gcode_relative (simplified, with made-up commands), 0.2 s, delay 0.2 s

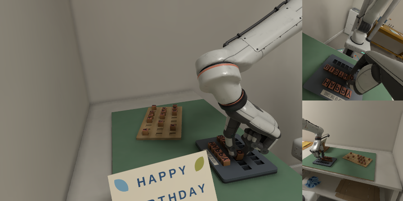R 508 -3 54, 8 -19 -98, -98 15 -10, 6, tips 22 45 176, 23 82 178, 10 64 89, -14 61 80, -31 59 72. Base. Camera 890 456 431, -25 -91 -34, -95 30 -9

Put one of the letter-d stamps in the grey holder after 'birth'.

G91 G1 X1.9 Y-4.3 Z-1.9 A7.3 B2.8 C0.5 S0.0
